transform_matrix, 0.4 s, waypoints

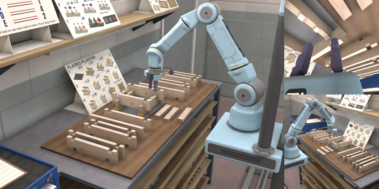R 535 22 161, 1 0 -100, -87 49 0, 38. Base. Camera -176 1446 795, 45 -81 -39, -88 -48 0
matrix: -0.491 -0.871 0.006 0.535 -0.871 0.491 0.004 0.022 -0.006 -0.004 -1.000 0.161; gripper: 0.038
base: 0.000 0.000 0.000

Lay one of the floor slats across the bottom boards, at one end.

matrix: -0.034 -0.999 -0.001 0.460 -0.999 0.034 0.001 -0.015 -0.001 0.001 -1.000 0.079
